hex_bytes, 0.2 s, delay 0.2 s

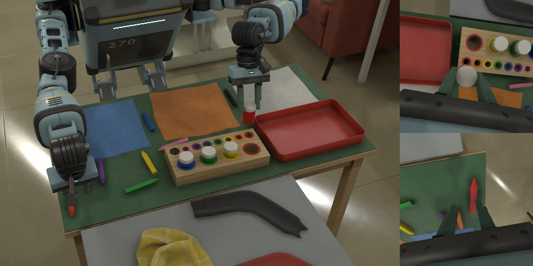R -307 917 796, -12 96 27, -91 0 -41, 37. L 155 839 1063, 7 94 -33, -97 -1 -22, 38. Base. Camera 1731, 1 67 75, 100 -1 0

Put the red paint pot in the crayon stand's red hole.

800800800800800800AA593E8478CD800800800B09800800800
